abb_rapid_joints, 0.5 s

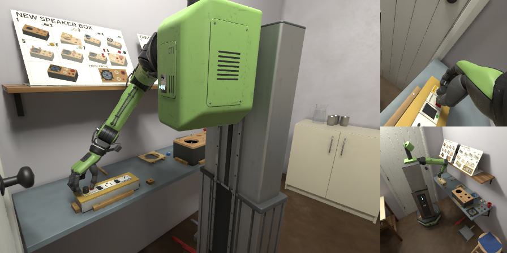R joints -55 75 105 -3 59, 289 -404 836, 5 1 -100, 94 33 5, 30, tips 15 24 124, 23 70 125, 6 70 125, -10 40 66. Torso joints 781. Base. Camera 311 381 1271, -52 -82 -25, -85 53 3
MoveAbsJ [-54.9,74.8,105.3,-3.4,59.3], vmax, fine, tool0;
g_MoveTo 30.3;
Set_thumb [15.3,24.3,124.4];
Set_index [23.5,69.6,125.4];
Set_middle [5.8,69.6,124.7];
Set_ring [-9.9,40.1,65.7];
Set_torso [781.4];
Set_base [0.0,0.0,0.0];

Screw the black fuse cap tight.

g_MoveTo 15.1;
Set_thumb [15.4,33.8,123.4];
Set_index [23.5,62.3,125.0];
Set_middle [6.3,63.5,124.8];
Set_ring [-9.9,40.1,65.8];
